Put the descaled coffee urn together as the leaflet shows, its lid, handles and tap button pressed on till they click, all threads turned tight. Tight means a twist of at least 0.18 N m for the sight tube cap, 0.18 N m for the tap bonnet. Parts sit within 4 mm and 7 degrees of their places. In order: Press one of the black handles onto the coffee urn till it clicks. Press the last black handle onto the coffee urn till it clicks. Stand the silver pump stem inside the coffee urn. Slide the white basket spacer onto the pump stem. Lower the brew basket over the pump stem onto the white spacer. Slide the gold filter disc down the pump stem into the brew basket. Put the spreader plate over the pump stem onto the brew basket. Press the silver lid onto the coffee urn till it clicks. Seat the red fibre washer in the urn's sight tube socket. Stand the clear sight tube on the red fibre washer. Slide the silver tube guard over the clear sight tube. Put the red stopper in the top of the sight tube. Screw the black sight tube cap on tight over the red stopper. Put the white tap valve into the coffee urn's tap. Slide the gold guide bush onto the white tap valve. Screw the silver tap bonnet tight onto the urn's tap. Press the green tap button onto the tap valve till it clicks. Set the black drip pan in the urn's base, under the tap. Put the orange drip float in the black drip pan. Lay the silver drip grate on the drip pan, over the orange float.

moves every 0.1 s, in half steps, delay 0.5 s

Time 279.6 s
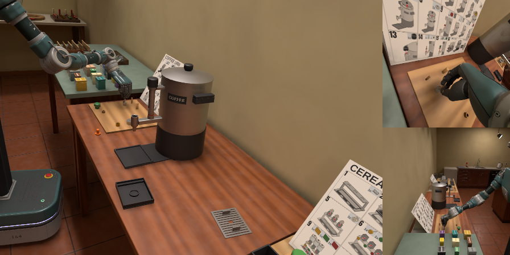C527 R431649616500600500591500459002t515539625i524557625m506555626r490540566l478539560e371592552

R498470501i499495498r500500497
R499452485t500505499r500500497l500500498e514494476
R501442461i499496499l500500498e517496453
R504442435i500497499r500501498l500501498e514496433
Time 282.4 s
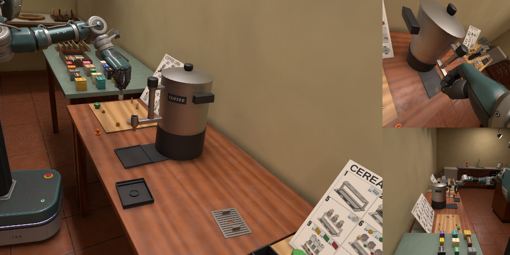C527 R449598514500600500592500460000t515543624i524556626m506551625r490542560l478540554e362559472

R516528486
R503524497
hold
R496504501
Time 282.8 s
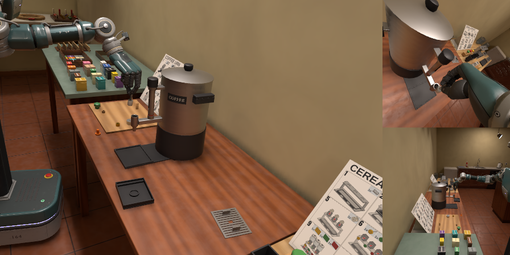C527 R461597498500600500591500459000t515543624i524556626m506551625r490542560l478540554e364555471

hold
hold
hold
hold
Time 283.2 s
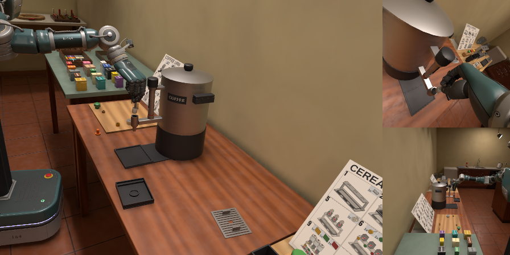C527 R465602495500600500591499459000t515543624i524556626m506551625r490542560l478540554e365557473

hold
R497496503
hold
R497496503
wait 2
R499498503502500499500
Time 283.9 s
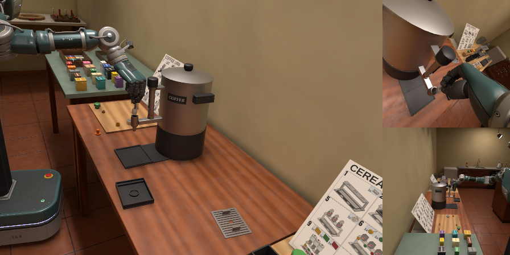C527 R465602495501600500591499459000t515543624i524556626m506551625r490542560l478540554e365558473

R495502504502500495500
R491506505503500490500
R489506504502500489500
R491506503504500488500
R494506502
R495508504
